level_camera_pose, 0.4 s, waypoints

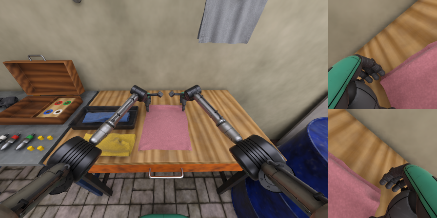R 127 471 577, 1 99 10, -1 -10 99, 64, tips 15 7 125, 21 86 126, 4 86 125, -13 87 122, -28 89 109. L -104 471 567, 0 100 9, 0 9 -100, 64, tips 15 -7 124, 21 -86 126, 4 -86 125, -13 -86 122, -27 -86 110. Base. Head 0 34. Camera 1310, 0 66 75, 100 0 0
R532618394501599510499490599064t500500500i500500500m500500500r500500500l500500500 L474618392500600509500509400064t500500500i500500500m500500500r500500500l500500500 B500500500 E500500

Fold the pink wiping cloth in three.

R532621381500600503499497600064l500501500 L475621380500600502501502400064l499498499
